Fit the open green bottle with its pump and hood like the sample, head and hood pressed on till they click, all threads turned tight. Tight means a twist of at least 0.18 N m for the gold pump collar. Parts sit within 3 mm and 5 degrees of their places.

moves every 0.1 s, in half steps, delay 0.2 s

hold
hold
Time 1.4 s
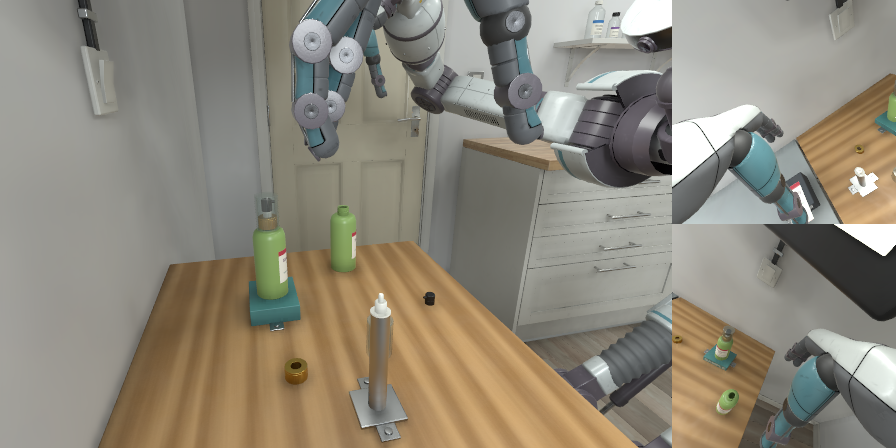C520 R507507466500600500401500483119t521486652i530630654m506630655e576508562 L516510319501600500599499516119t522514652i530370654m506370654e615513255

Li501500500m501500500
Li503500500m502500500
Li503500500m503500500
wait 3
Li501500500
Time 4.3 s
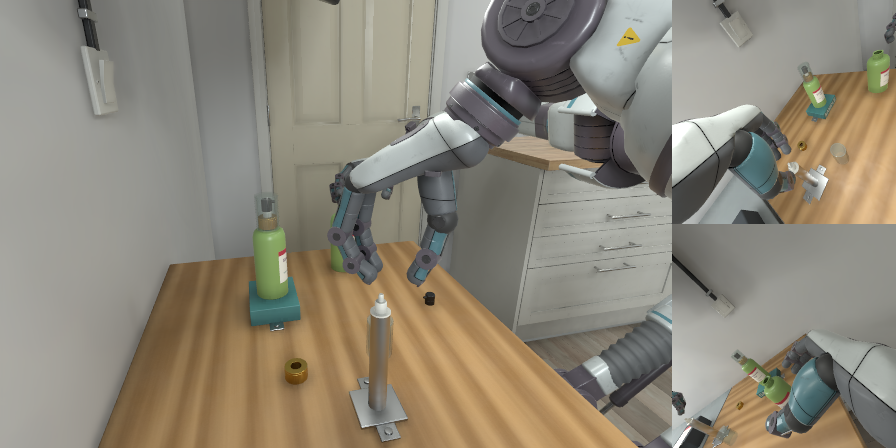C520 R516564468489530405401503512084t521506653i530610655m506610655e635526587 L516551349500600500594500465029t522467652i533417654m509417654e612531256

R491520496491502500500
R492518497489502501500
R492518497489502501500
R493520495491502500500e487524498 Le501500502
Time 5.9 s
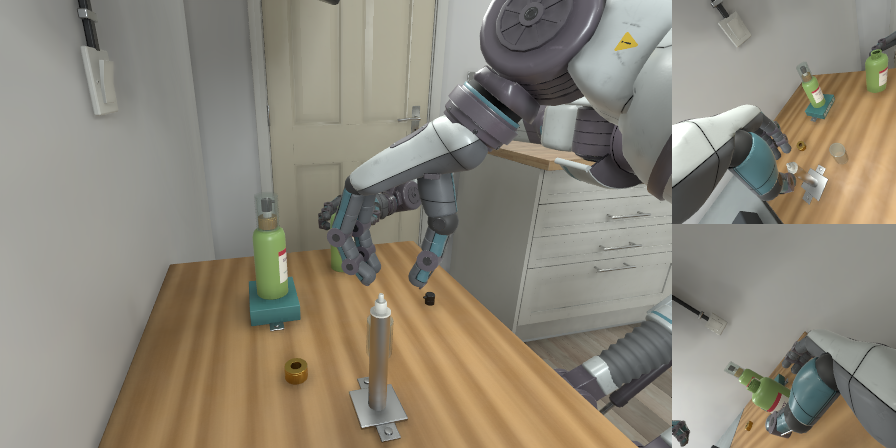C520 R508577464482505402402504519084t521506653i530610655m506610655e618532584 L516552349500600500594500465034t521469653i534415655m509415654e612531256

R498502479e477496494 L496520500i500501500m500501500
R495504455t500503500i500499500m500498500e453494488 L491540500t500496500i500505500m500504500
R491506439t500506500i500496500m500495500 L490546498
R489506436t500506500 L492540497i500505500m500504500
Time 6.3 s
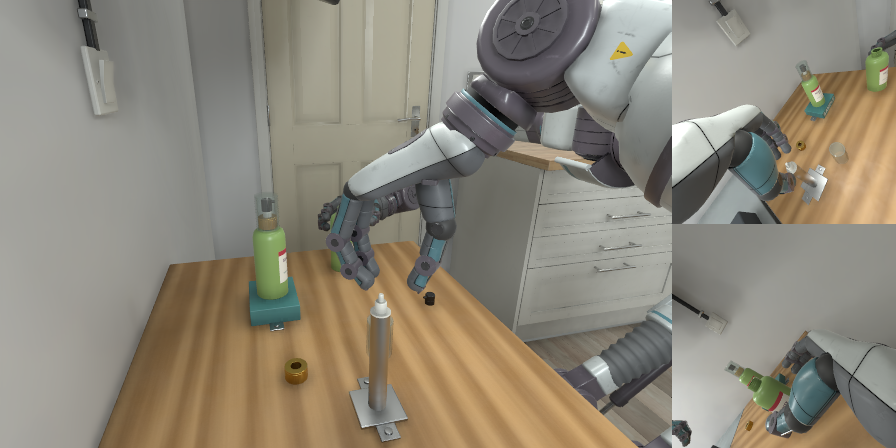C520 R508577461481505402402504519084t521506653i530610655m506610655e617532584 L516554349500600500594500465033t521469653i534415655m509416654e612531256

R490504438t500505500i500495500m500495500 L497520499t500497500i500505500m500504500
R491504444t500505500i500495500m500495500 Li500505500m500504500
R493504452t500505500i500495500m500495500 Lt500497500i500505500m500505500
R495502460t500504500i500495500m500495500 Lt500497500i500505500m500505500
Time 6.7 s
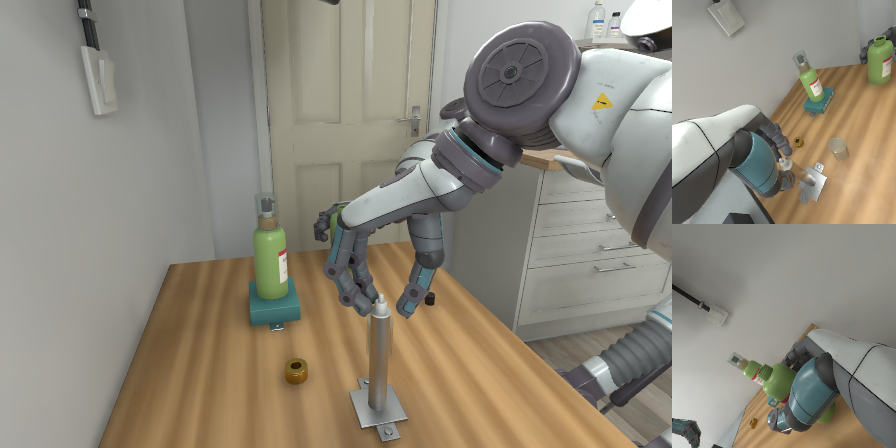C520 R505578447482505402402504519072t521512653i530605655m506604655e603532579 L515561349500600500594500465023t522465653i534422655m509421654e612534256

R496500475t500504500i500495500m500495500 Lt500497500i500505500m501500500
Rt500504500i500495500m500495500 Lt500497501i500506500m500499500
Rt500504500i500495500m500495500 Lt500497501i500506500
Rt500504500i500495500m500495500 Lt500496500i500506500
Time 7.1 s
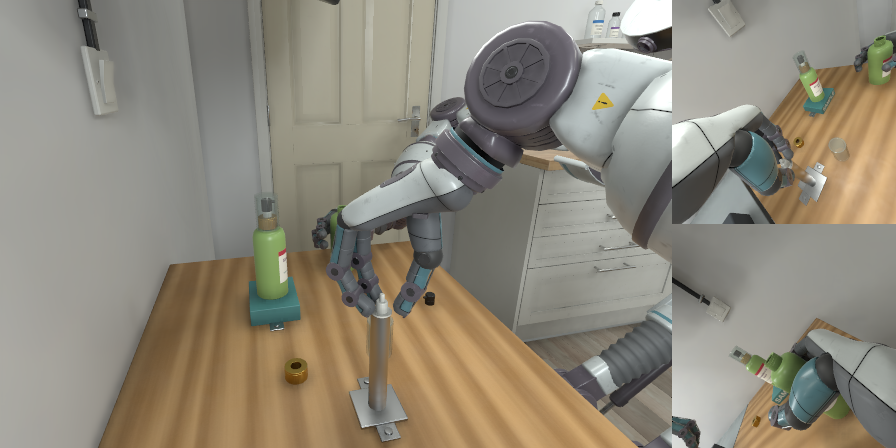C520 R504579440481505402402504519060t522518653i530599655m506598655e595532575 L514561349500600500594500465015t522461653i534428655m509424655e612534255

Rt500503500i500495500m500495500 Lt499494500
Rt500504500i500495500m500495500 Lt499494500
Ri500495500m500495500 Lt500495500
Rt500504500i500495500m500495500 Lt500494500
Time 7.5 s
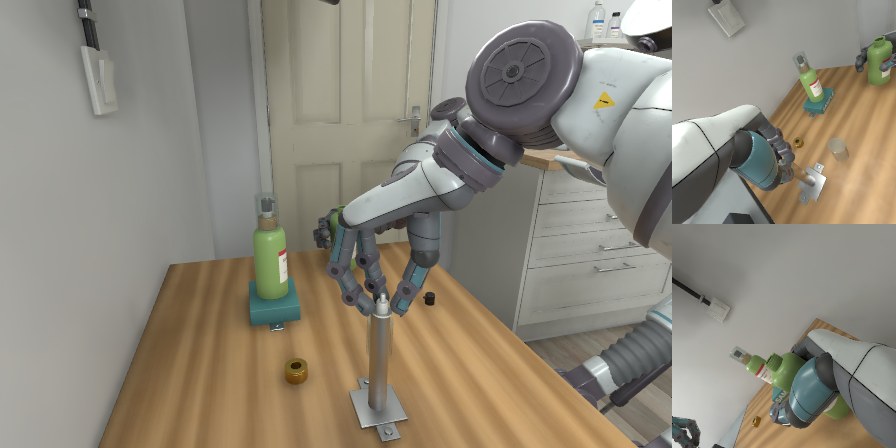C520 R504579440481505402402504519050t522522653i530592655m506591655e595532575 L515561349500600500594500465008t521456654i534434655m509423655e613534255

Rt500504500i500494500m500495500 Lt500497499i499503499m500502499
Rt500504500i500494500m500495500 Lt501494497i499505498m500504498
Rt500504500i500494500m500495500 Lt501493497i499506498m500506498
Rt500504500i500499500m500495500 Lt501492497
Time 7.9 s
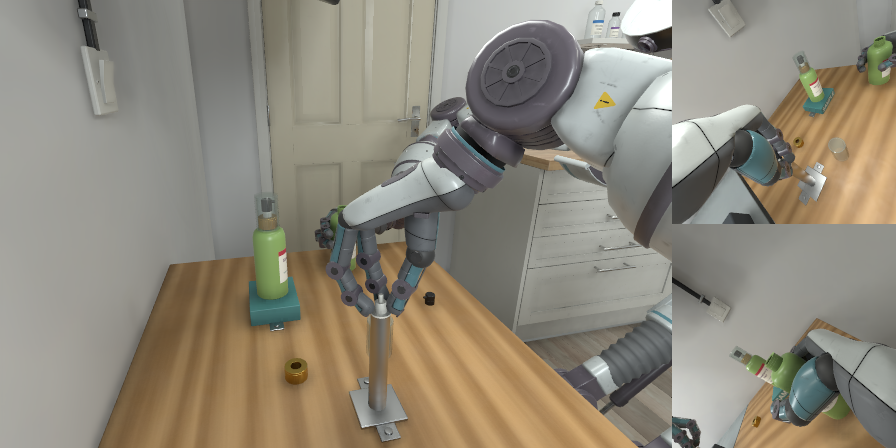C520 R504579440481505402402504519038t522526653i530586655m506585655e595532575 L515561349500600500594500465004t521453654i534435655m509422655e613534255

Rt500504500i500501500m500495500
Rt500504500m500495500
Rt500504500m500495500
Rt500505500m500495500
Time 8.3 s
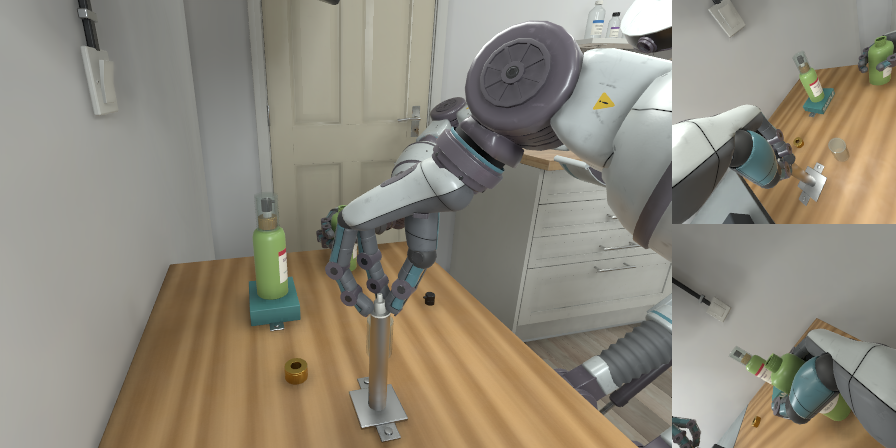C520 R504579440481505402402504519030t522531653i530584655m506579655e595532575 L515561349500600500594500465002t521452653i534438654m509422655e613534255

Rt499505500m500495500
Rt499504500m500495500 L500490500
Rt500504500m500494500 L500466500
Rt500501500i500498500m500499500 L500442500
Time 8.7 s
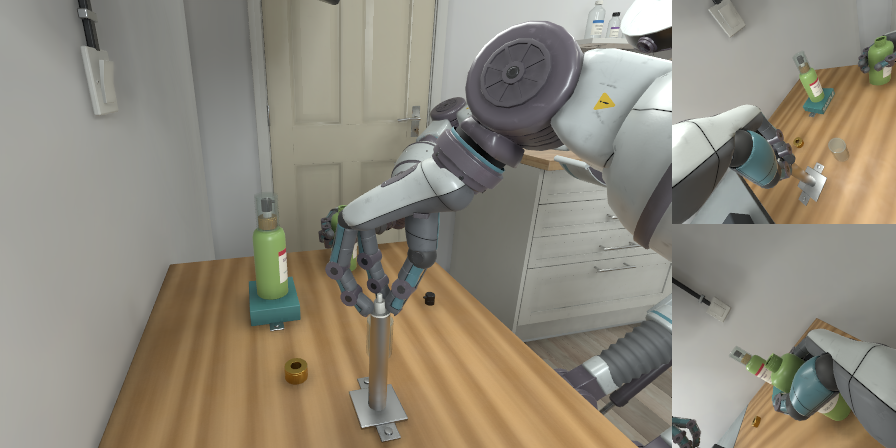C520 R504579440481505402402504519021t521536653i530584655m506572655e595532575 L515561349500600500594500465001t521451652i534438654m509422655e613534255

Rt501505499i500495499m500499499 L500428500
Rt501510497i500493498m500498497 L501420502
Rt501511497i500493498m500496498 L501414502e481460510
L500410500
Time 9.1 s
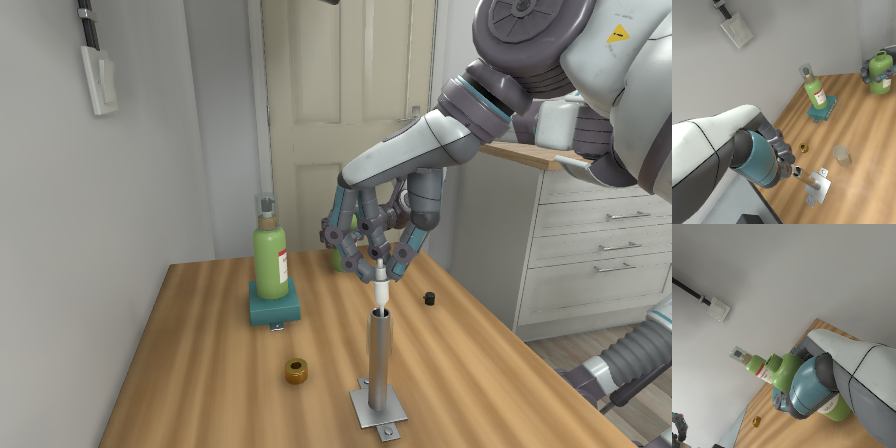C520 R504579440481505402402504519019t521537653i530582655m506571655e595532575 L514550349500600500594500465000t521451652i534438654m509422655e610531256

Ri500495499m500496499 L500410500
L500426509
L500452525
L495472550e461476525
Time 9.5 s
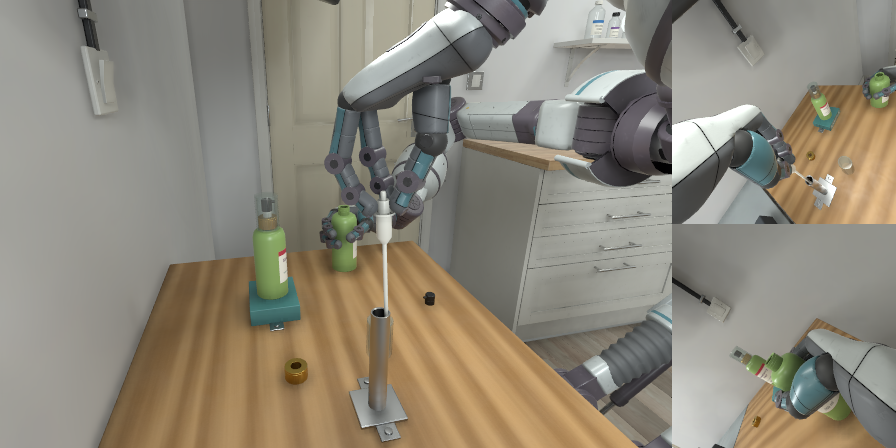C520 R504579440481505402402504519013t522541652i530579654m506569654e595532575 L515529349500600500594500465000t521451652i534438654m509422655e606523259

L491482582e443472539
L489484608
L488488619
L488492624
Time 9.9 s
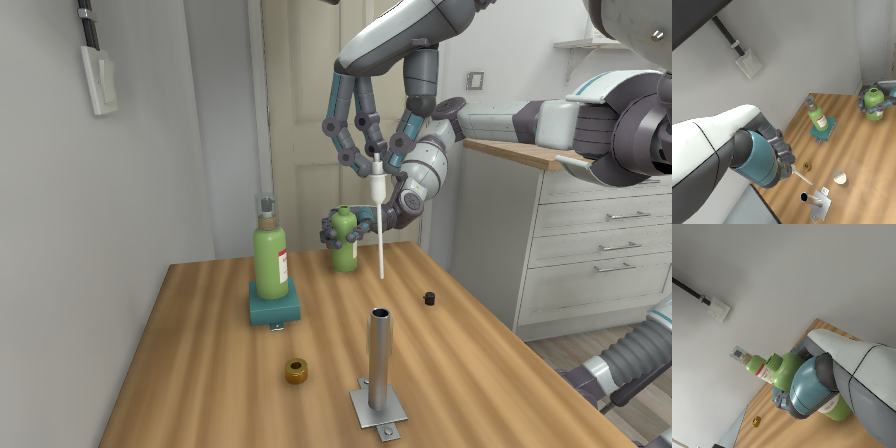C520 R504579440481505402402504519013t522541652i530579654m506569654e595532575 L513523362500600500594500465000t521451652i534438654m509422655e597517265

L488492624t501493498e423470577
Re497496499 L488492624t501494499e429470580
L488494624t501494498e430472586
L489496625e436474588
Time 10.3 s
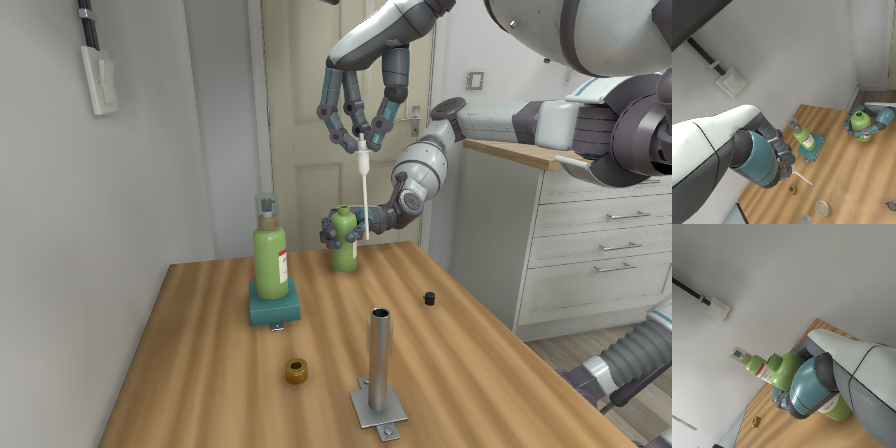C520 R504579440481505402402504519013t522541652i530579654m506569654e595532575 L511521389501600499594499465000t521451652i534438654m509422655e580512280

L488500624e438478593
L488498624t501493498i498503499m500506497e443480598
L488502624t501492498m500507497e447482602
L489502621t502491497i498504498e455480600
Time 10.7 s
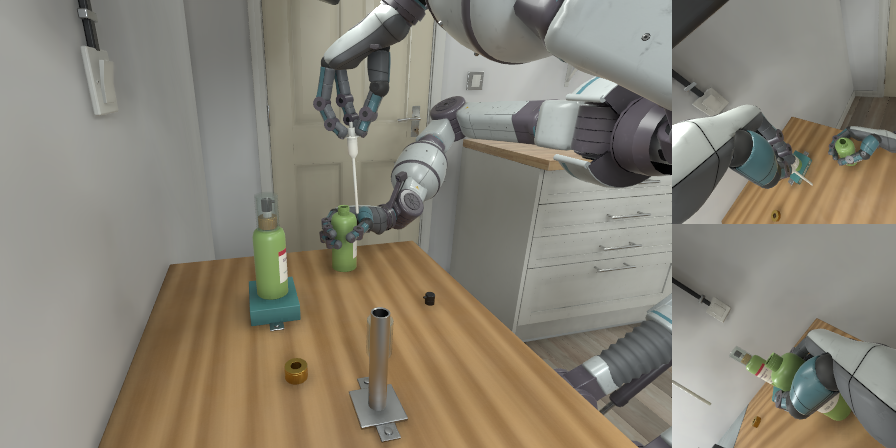C520 R504579440481505402402504519013t522541652i530579654m506569654e594531575 L508520416501600499594499465000t521451652i534438654m509422655e565506300

L490506618e463484596
L491510599e470490586
L493516573
L495514543
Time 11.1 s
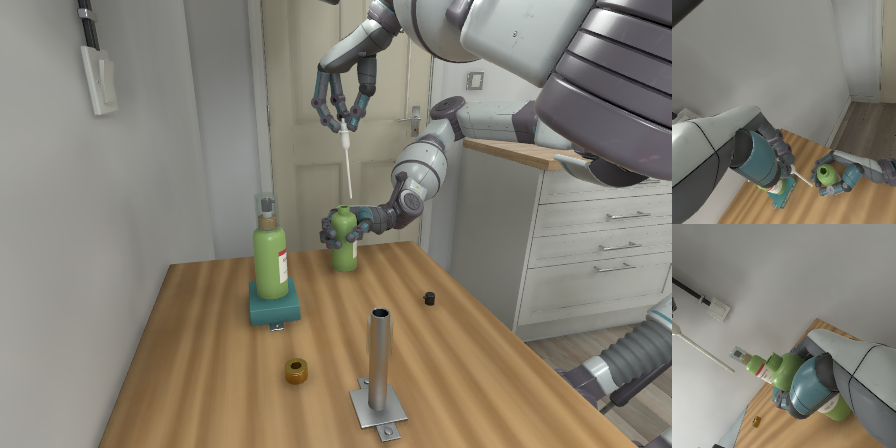C520 R504579440481505402402504519013t522541652i530579654m506569654e594531575 L506521442501600499594499465000t520450652i533438654m509422655e555502323

L497508515t502494498i499504499
Rt499507498 Lt502495499i499503499m500506497
hold
hold
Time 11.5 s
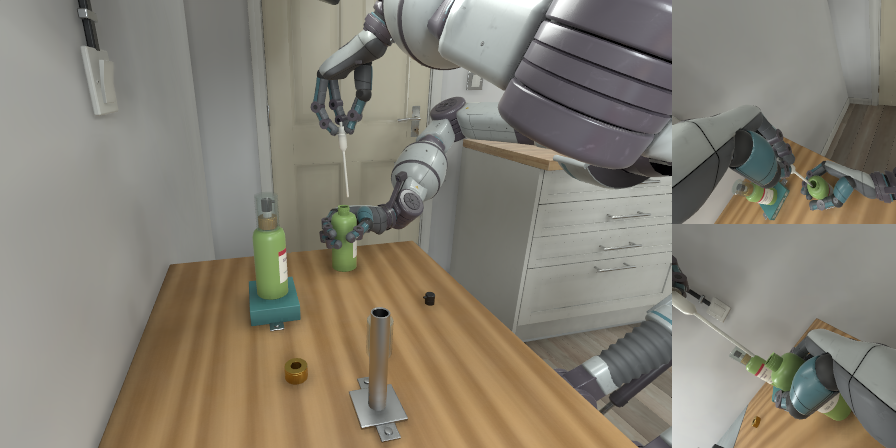C520 R504579440481505402402504519012t522541652i530579654m506569654e595532575 L505523450500600499594500465000t520450652i533438654m509422655e552502332

Lm500506498
hold
L500500500
hold
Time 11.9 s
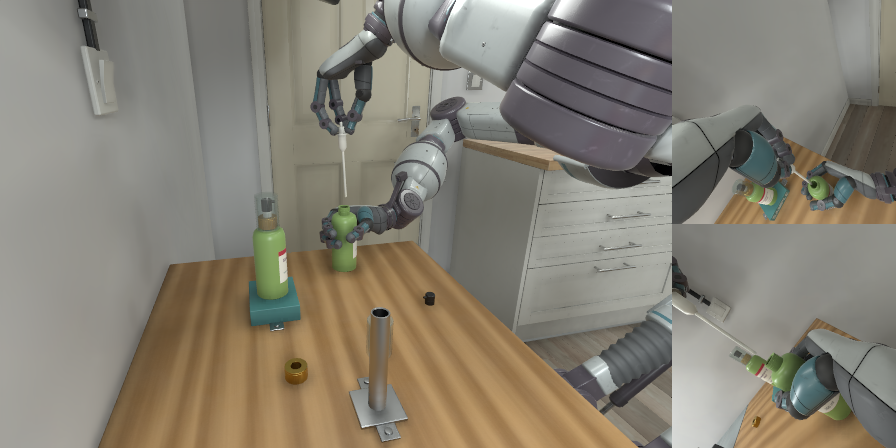C520 R504579440481505402402504519012t521541652i530579654m506569654e595532575 L505523450500600500594500465000t520450652i533438654m509422655e552502332

L502506499502500504500
L504516498503500510500
L504532495504500512500
L503544496
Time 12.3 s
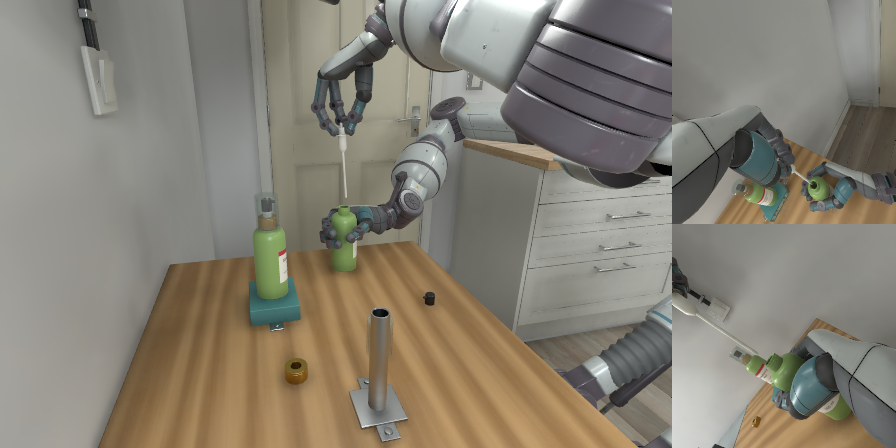C520 R504579441481505402402504519012t521541652i530579654m506569654e595532575 L506524450498600500594502465000t520450652i533438654m509422655e552502331

L499554498e498526492
L500562500500500500500e498528492
L500568500e498532492
L500574500
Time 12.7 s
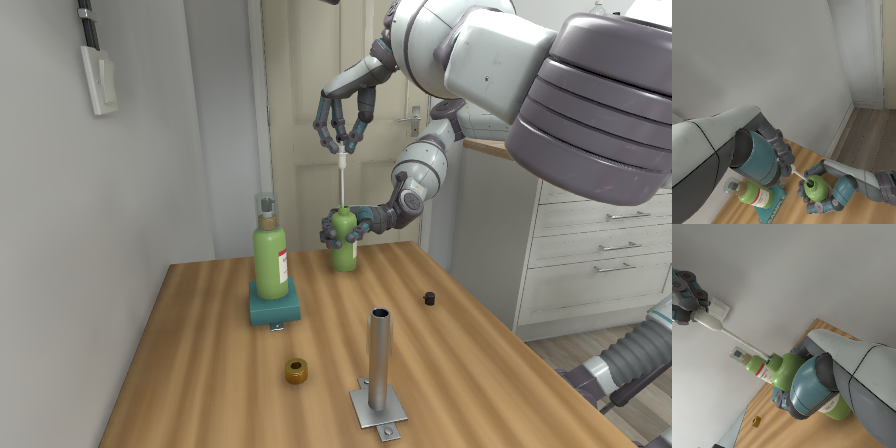C520 R504579440481505402402504519012t521541652i530579654m506569654e595531575 L506534449494600502593506465000t520450652i533438654m509422655e552508328

L500572500
L500570500
L500560500
L500548500e500522496
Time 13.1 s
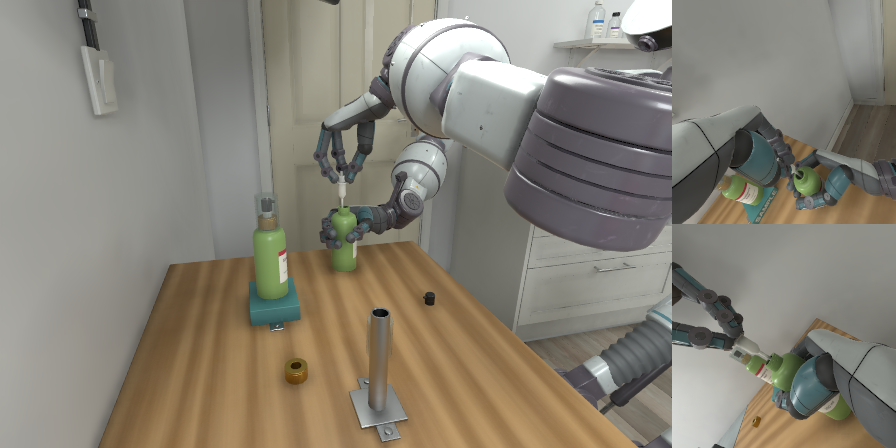C520 R504579440481505402402504519012t521542652i530579654m506569654e594531575 L506550449494600502593506465000t520450652i533438654m509422655e551516326

L499540498t501497499i500501500m500503499
L497532499t500499500i500500501m500500499
L497524499t500501500i500499500m500499500
Li500498500m500499500
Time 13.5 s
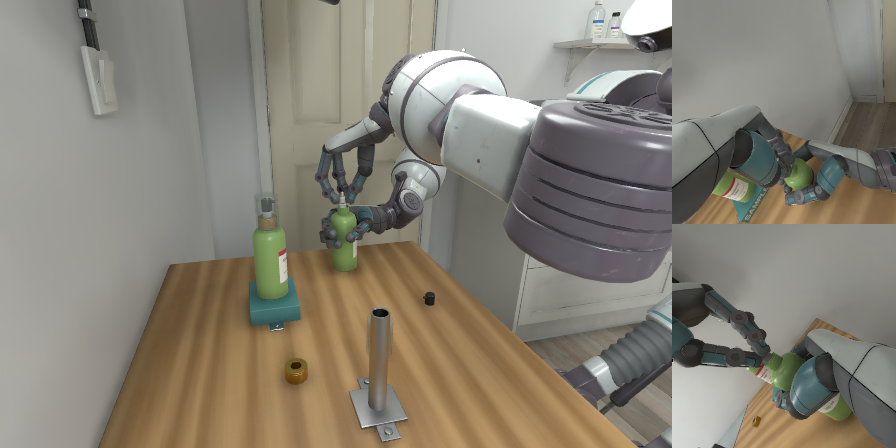C520 R504579440482505402402504519012t521542652i530579654m506569654e594531575 L506560449494600502593506465000t521451653i534438654m509422655e551522325

Lt500500499i500496500m500498500
Lt500500499i501494501m500498500
Lt501503500i501491501m500495500
Lt501509501i502482499m500493500
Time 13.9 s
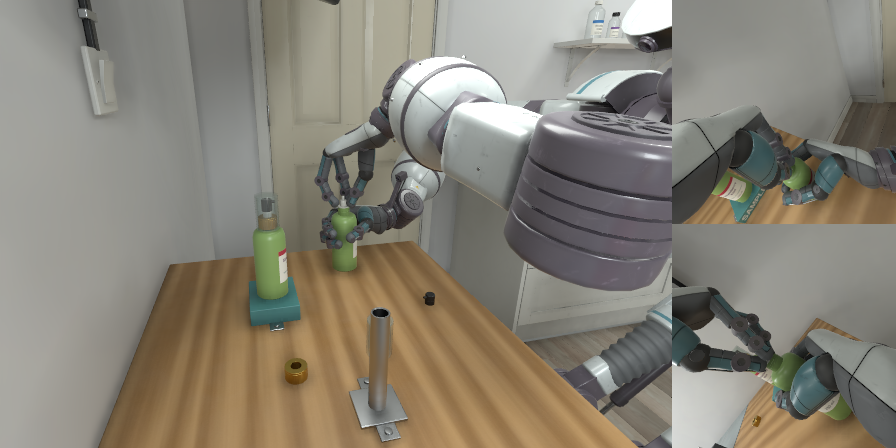C520 R504579440482505402402504519012t521542652i530579654m506569654e594531575 L506561450494600502593507465003t520453653i532441654m509420655e551524325

Lt502514500i502469497m500491499
Lt501514500i501468498m500491499
Li500478500
Rt501508498i500495499m500496498 Li500498502m500498500
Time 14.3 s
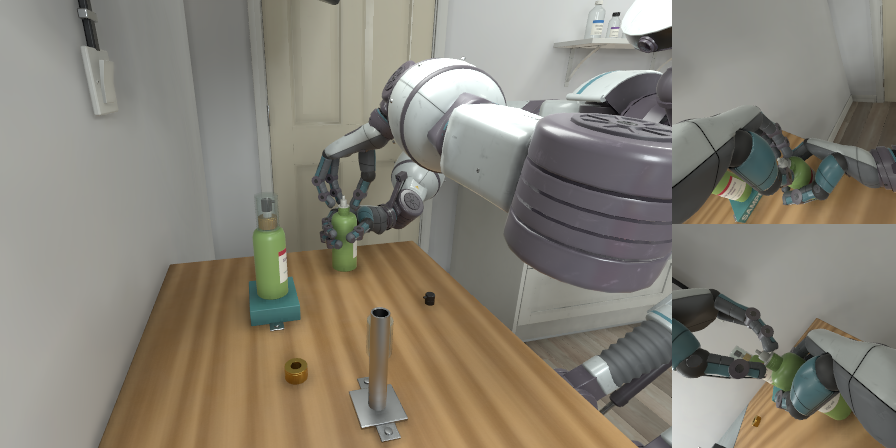C520 R504579440482505402402504519012t521542652i530579654m506569654e594531575 L506562449494600502593507465029t521464653i534418652m509412655e551524325

R500502500t502517495i500489497m501493497 L502480499t500505500i500503502m500496500
R500504500t503524492i499484495m501491496 L500456496500498500500t500507500i500501502m500494500
R500504500 L494444471500492500500m500495500e508462485
R499506498 L487444441500486500500m500499500
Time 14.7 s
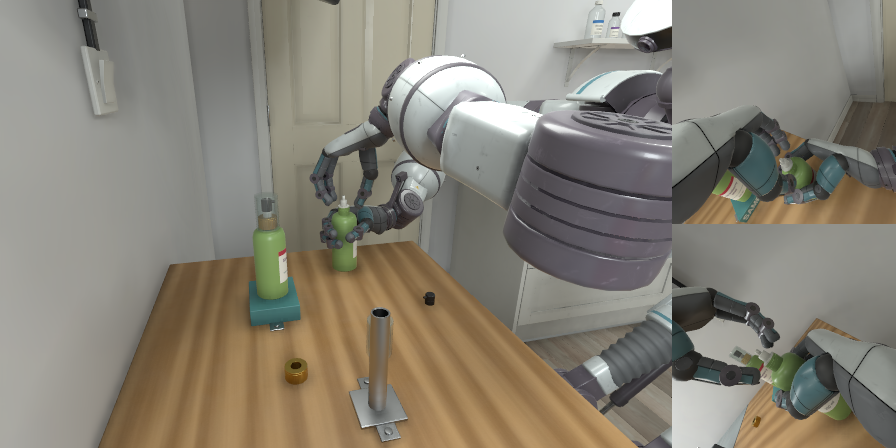C520 R504579440481505402402504519009t522543651i530577653m506567653e594531575 L506559449494600502594506465044t521472653i534409654m509406654e551524325

R499506498 L481454413499480498500
L477466397499474498500m500502500
L476476393499472498500m500503500e530484437
L476486393499470498500m500503500e533482438
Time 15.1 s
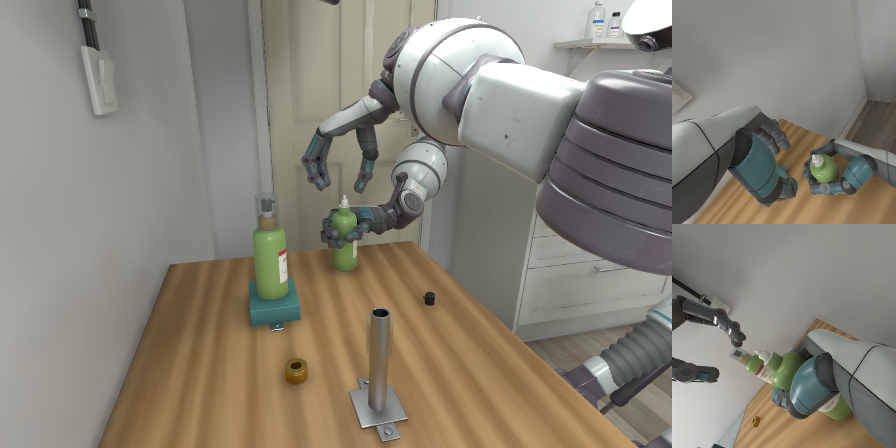C520 R504579441481506402402504519007t522544651i529576652m507566652e594531575 L503548435494600501597506477051t521477653i534407655m509403654e554517318

L476496390498466496500
L477504392500466496500
L476514395501466497500
L475520396499464498500e530506453
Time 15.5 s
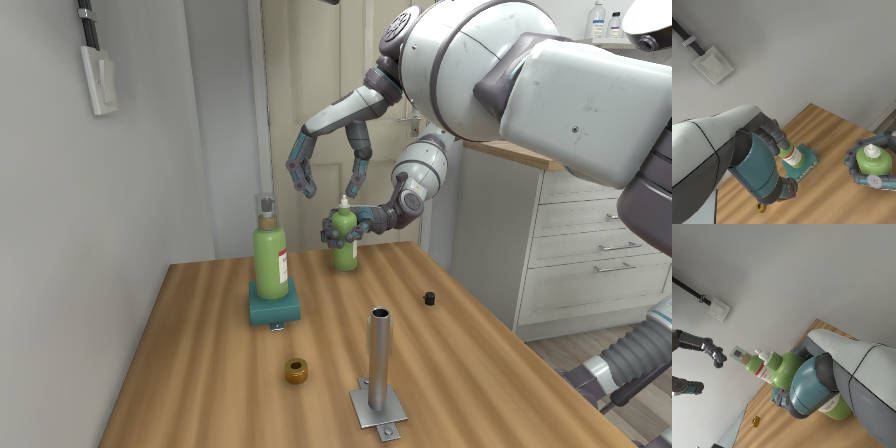C520 R504579441481506402402504519007t522544651i529576652m507566652e594531575 L498546412496600500600504500050t521477653i534407655m509407654e561515304

L476532398499464498500e528508458
L478542401499464498500e527514461
L479554407499466498500e524526465
L480564414499466498500e521528471
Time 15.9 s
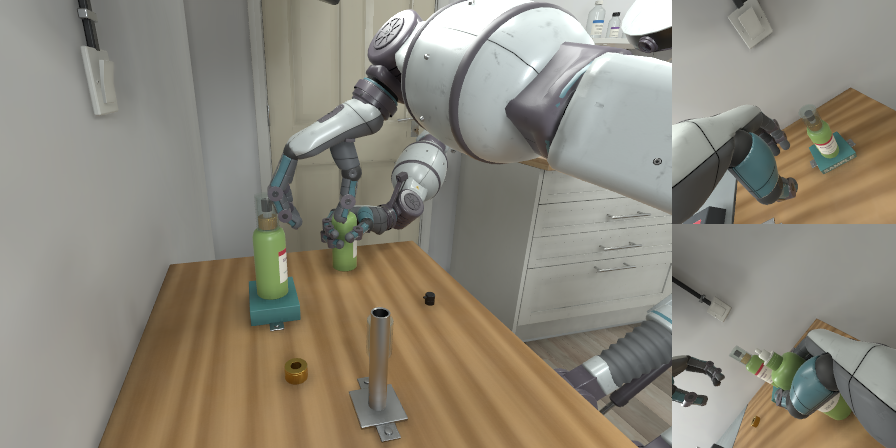C520 R504579441481506402402504519007t522544651i529576652m507566652e594531575 L493551389497600500596503527050t521477653i534407655m509407654e568517294

L482580423501468497500e517534477
L484590436501470497500
L489602454499474498500
L492602468499476498500e502548499
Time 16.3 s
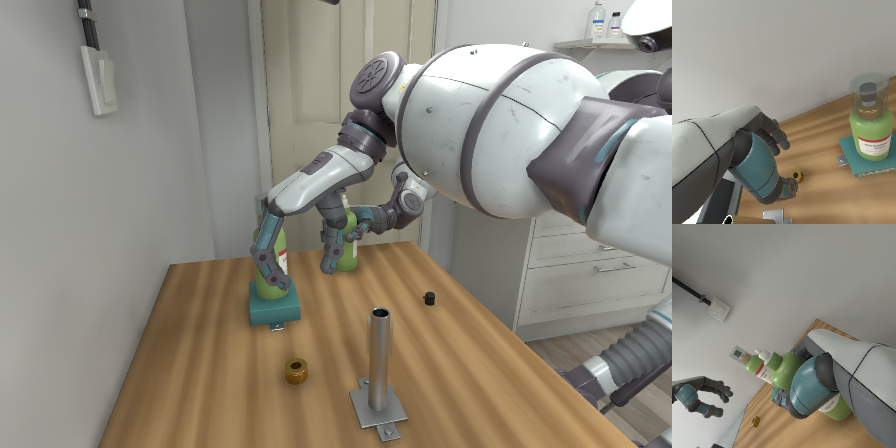C520 R504579441481506402402504519006t522544651i529576652m507566652e594531575 L489566371499600500587501549050t521477653i534407655m509407654e573524286

L495588482500482500500e499538503
Rt500522492i500488497m500495498 L496564493500490500500
L499536498498496501500
L500512500498498501500
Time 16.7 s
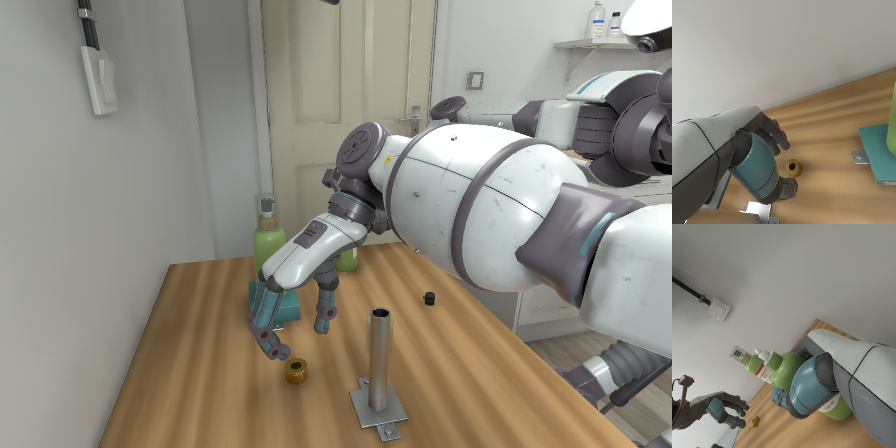C520 R504579441481506402402504519006t522544651i529576652m507566652e594531575 L488586365500600500578500562050t521477653i534407655m509407654e574534285

L500502500
hold
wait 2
L494514497i500501500m500501500
L489526492502500499500t500497500i500505500m500504500
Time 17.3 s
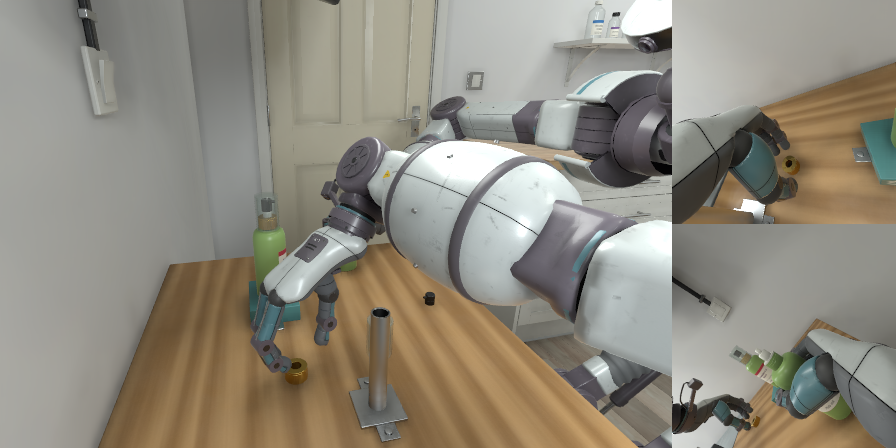C520 R504579441481506402402504519006t522544651i530576653m506566652e594532575 L488589365500600500577500563050t521477653i534407655m509407654e574536286

L490532494t500496500m500505500
L494528497i500505500m500505500
L497518499t500497500i500505500m500505500
Lt500497500i500505500m500505500
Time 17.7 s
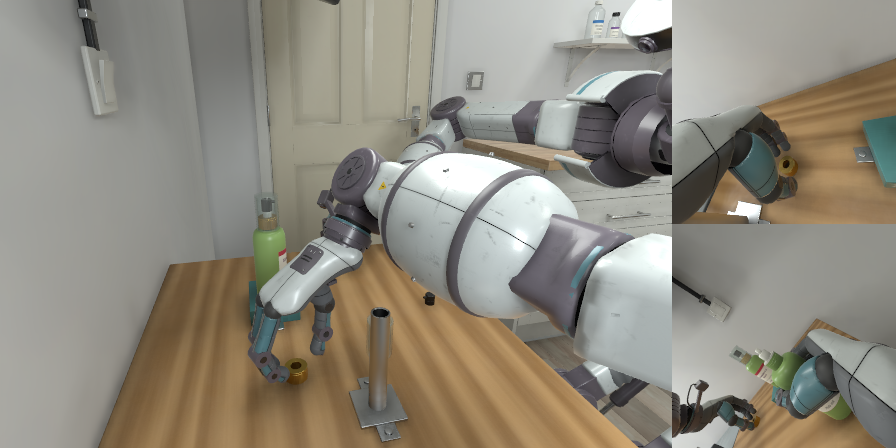C520 R504579441481506402402504519006t522544651i530576653m506566652e594532575 L487592364500600500577500563046t521476653i534410655m509409654e574539286

Li500505500m500505500
Lt500497500i500505500m500505500
Lt500497500i500505500m500505500
Lt500497500i500505500m500505500
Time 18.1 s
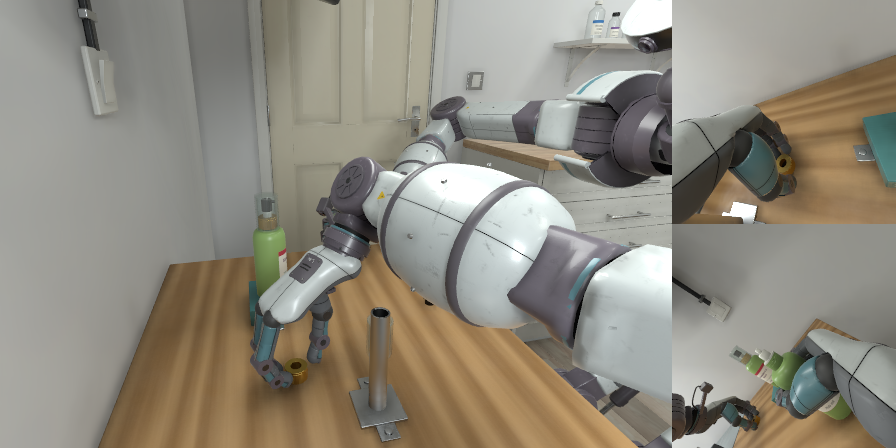C520 R504579441481506402402504519006t522544651i530576653m506566652e594532575 L487595364500600500577500563035t521471653i534417655m509416654e574540286

Lt500496500i500505500m500505500
Li500505500m500505500
Lt500501500i500506500m500499500
Lt500497499i499502499m500501499
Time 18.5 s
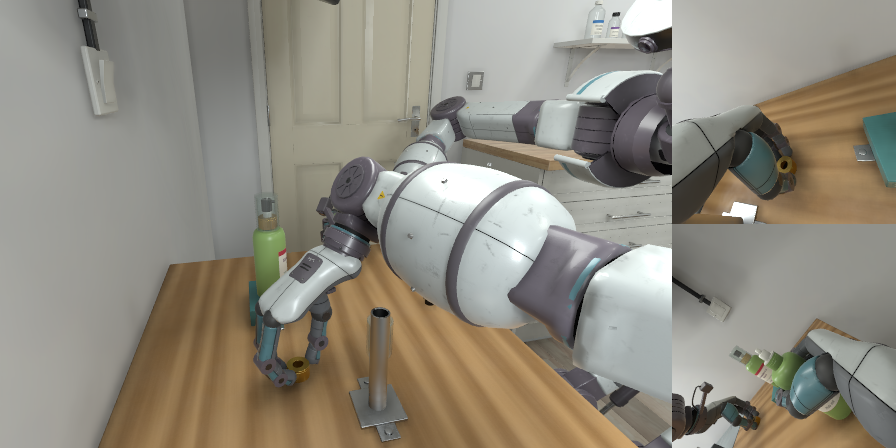C520 R504579441481506402402504519006t522544651i530576653m506566652e594532575 L487595364500600500577500563026t522469653i534423655m509422655e574540286

Lt501490498i499503498m500504498
Lt501487497i499503498m500505498
Lt501490499i499503499
Lt501490498i499504499
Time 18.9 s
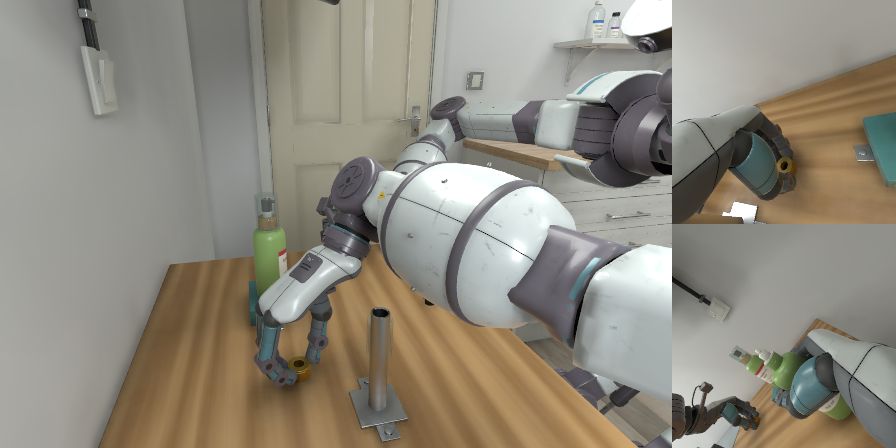C520 R504579441481506402402504519006t522544651i530576653m506566652e594532575 L487595364500600500577500563024t521469653i534425654m509423654e574540286

hold
Li499505499
L497502499m499505498
hold
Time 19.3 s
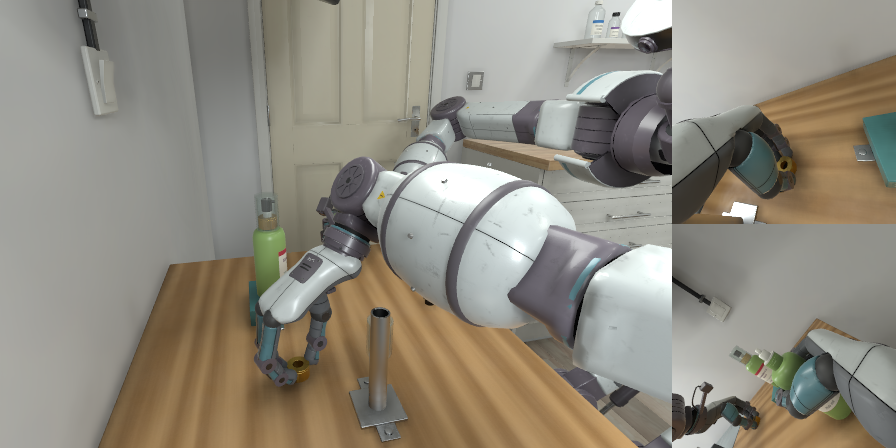C520 R504579441481506402402504519006t522544651i530576653m506566652e594532575 L487595364500600500577500563023t522467653i534424655m509423654e574540286

Lt501490498i499506498
hold
hold
L502484512500498500500t500490498i500505499e494488505
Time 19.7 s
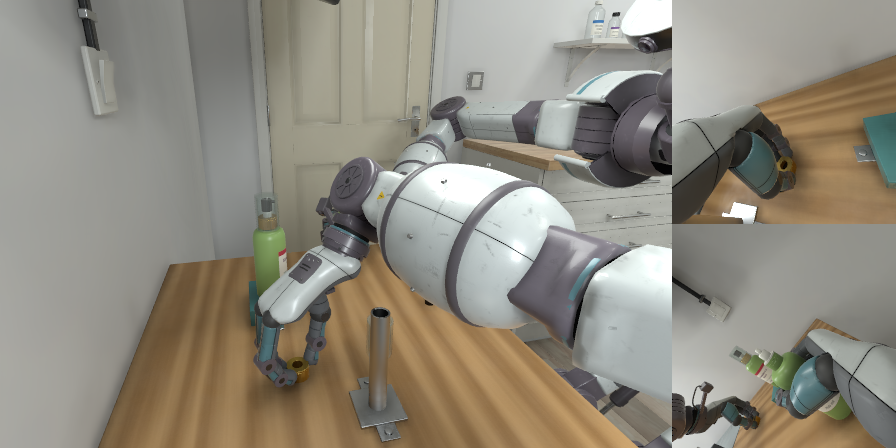C520 R504579441481506402402504519006t522544651i530576653m506566652e594532575 L486595363500600500577500563023t522467653i533424655m509423654e574540286

L505464527500496500500e482478518
L511446551500492500500e468474537
L518440574500486500500i499505498e455468555
L520436589500482500500t501489498e448426568
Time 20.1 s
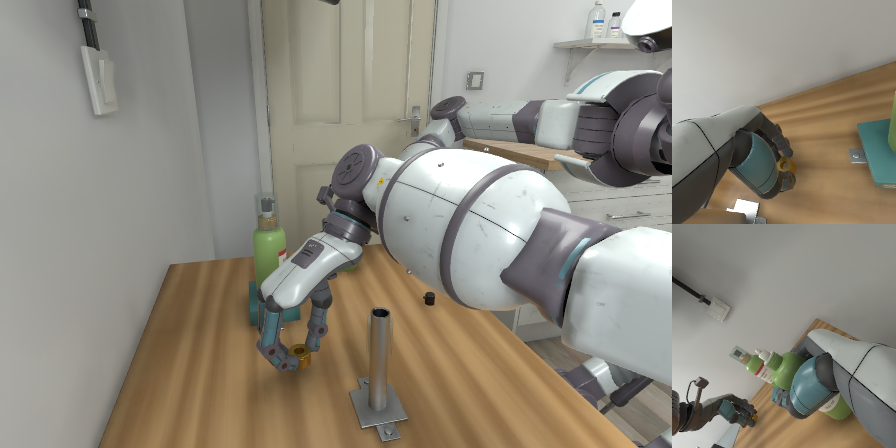C520 R504579440481506402402504519006t522545651i530576653m506566652e594531575 L487590367500600501576500565023t521467653i534425655m509423654e573538287

L522436594499480498500t501487497i498506498m500506498e446384582
L523434596499476498500t502486497m500507498e453368590
L523438596499474498500i499507498e462370599
L522442594499474498500e471378608
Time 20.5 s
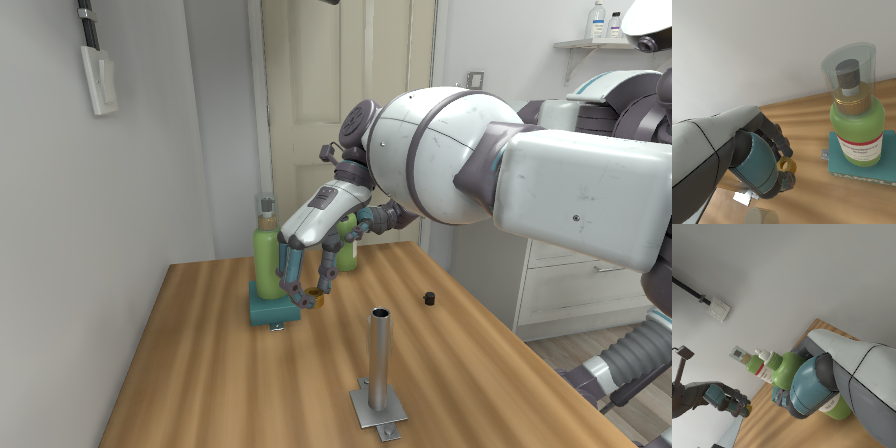C520 R504579440481506402402504519006t522544651i530576653m506566652e594531575 L492576386500600501566500575023t521467653i534425655m509423654e563523301

L522442597499474498500e481380614
L523446596499474498500e492382619
Rt500521493i500486496 L522442597500474500500e499400618
L524448598500474500500e497438610
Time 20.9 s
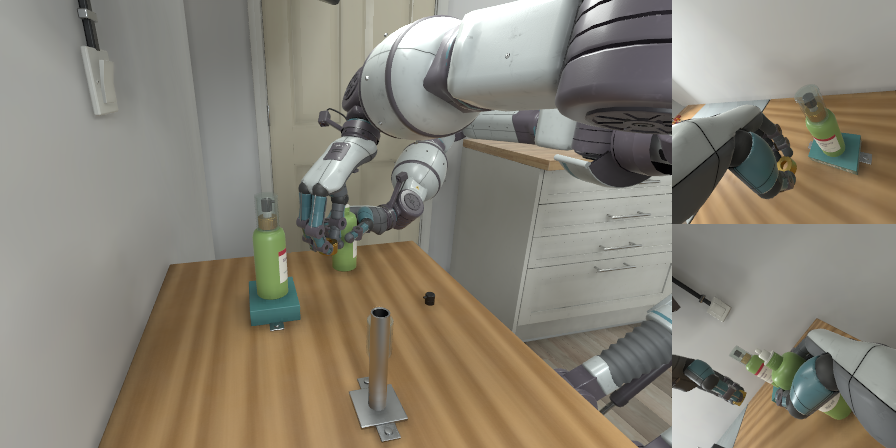C520 R504579440481506402402504519006t522545651i530576653m506566652e594532575 L497564407500600500550500587023t522467653i534425655m509423654e556496323

L523452601502476499500e501446614
L524456602501478497500e504456615
L525460604500478500500e489506603
L524476598500482500500e482532591
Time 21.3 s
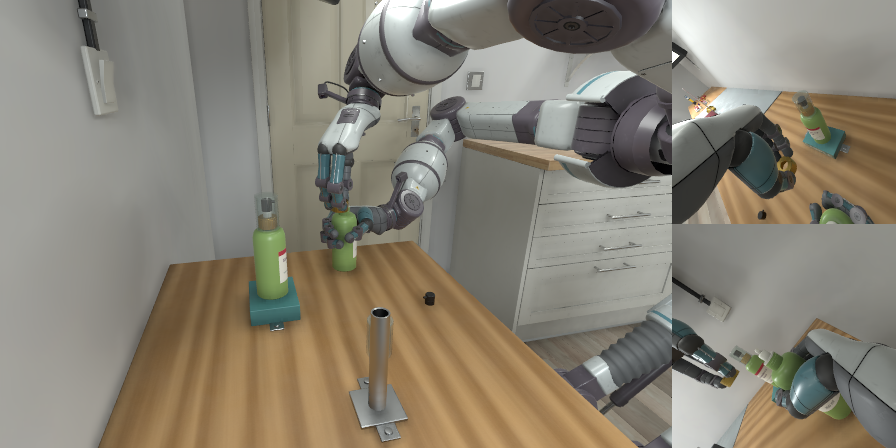C520 R504579440481506402402504519007t522544651i530576653m506566652e594532575 L503552428500600500532500595023t522467653i534425655m509423654e556479348

L517494584500486500500e494518582
L512512557500490500500e498512560
L509526534e495516534
L502522512502498499500e497510511
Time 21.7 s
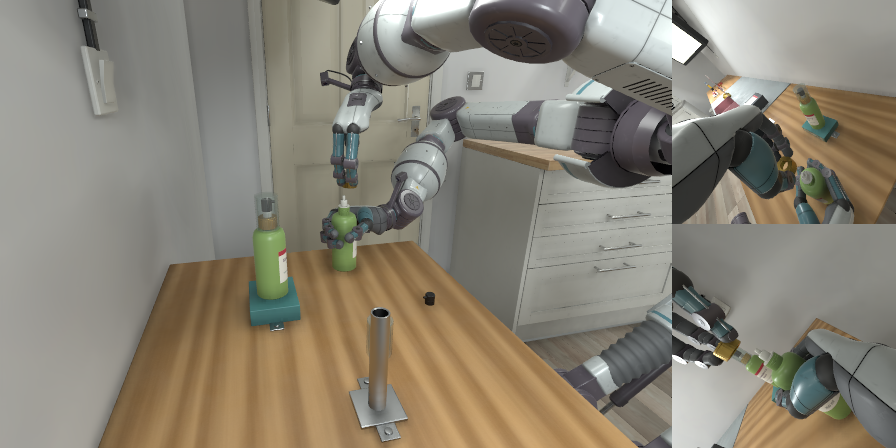C520 R504579440481506402402504519007t522544651i530576653m506566652e594532575 L508548448500600500520501598023t522467653i534425655m509423654e555480369

hold
hold
hold
hold
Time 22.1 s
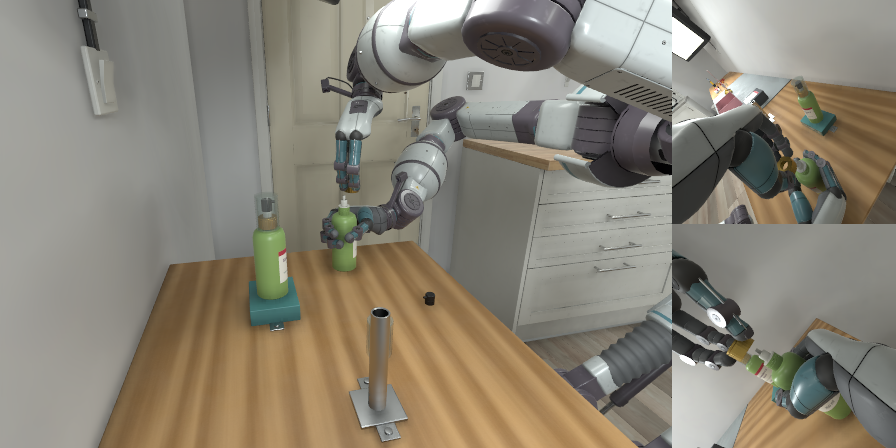C520 R504579440481506402402504519007t522544651i530576653m506566652e594531575 L509551451500600500518500598023t522467653i534425655m509423654e554482374

L485506497
L471510493
L477520494
L489528497
